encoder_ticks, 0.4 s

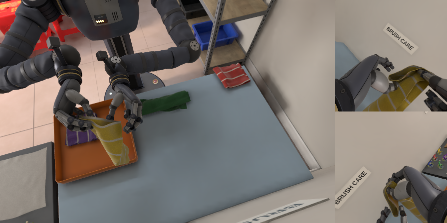R joints 75 37 -64 116 9 -80 151, 650 -99 403, 79 59 -18, 60 -80 0, 0, tips 15 40 123, 24 53 124, 6 53 124, -10 43 56, -22 42 51. L joints 65 13 -71 103 -18 -85 151, 646 -41 332, 81 -57 -14, -58 -80 -15, 42, tips 15 -18 124, 24 -75 125, 7 -75 125, -10 -40 66, -22 -39 59. Torso joints 658. Base. Camera 900 45 847, -44 11 -89, 30 95 -3
2901,2464,1325,3362,2149,1133,3767,0,15,40,123,24,53,124,6,53,124,-10,43,56,-22,42,51,2793,2200,1236,3219,1841,1083,3772,42,15,-18,124,24,-75,125,7,-75,125,-10,-40,66,-22,-39,59,658,0,0,2048

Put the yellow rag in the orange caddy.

2902,2463,1325,3362,2150,1133,3767,0,16,50,119,22,48,122,6,48,122,-10,43,55,-21,41,51,2796,2191,1234,3200,1839,1088,3776,42,15,-18,124,24,-75,125,7,-74,125,-10,-40,66,-21,-40,58,657,0,0,2048
